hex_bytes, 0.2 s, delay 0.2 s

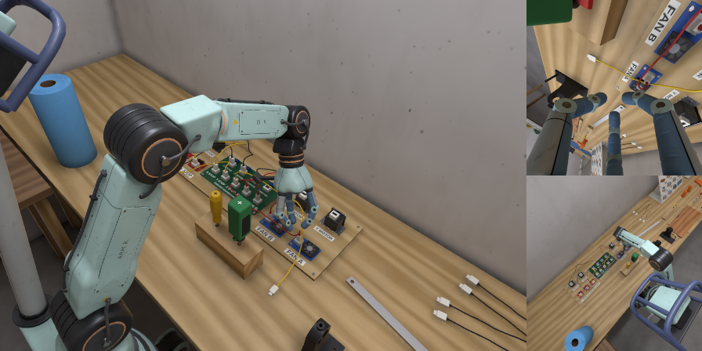R 107 681 555, 12 89 -43, 75 20 63, 27, tips 0 -21 147, 19 10 146, -18 11 147. Base. Camera 1679, 3 69 73, 100 -4 0

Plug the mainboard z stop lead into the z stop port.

7DF7899259978A4754D0A800800800800800800800800800800800800
